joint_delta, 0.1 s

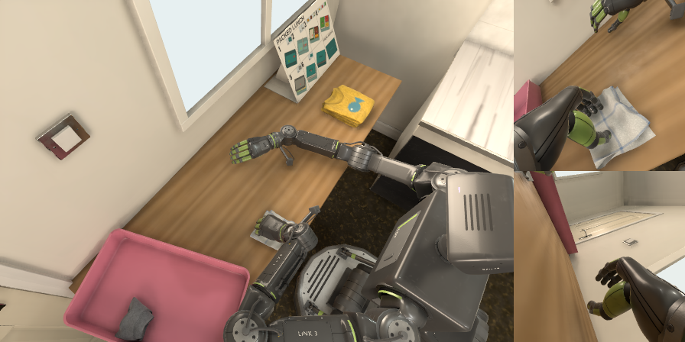R joints 54 15 -39 48 130 -46 -122, 691 -30 48, 66 57 -49, -10 71 69, 41, tips 15 19 125, 21 75 125, 4 75 125, -13 75 122, -28 77 109. L joints 97 42 -109 132 45 -77 99, 417 115 16, 1 -2 -100, -100 2 -1, 43, tips 15 -18 125, 22 -76 125, 4 -76 125, -13 -76 122, -27 -78 109. Torso joints 284. Base. Camera 275 387 980, 30 -39 -87, -80 -60 -1

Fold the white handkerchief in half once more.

Rt500500500i500500500l500500500 L483460516493514409603501t501500500i500500500m500499500r500500500l500500500 B500500500
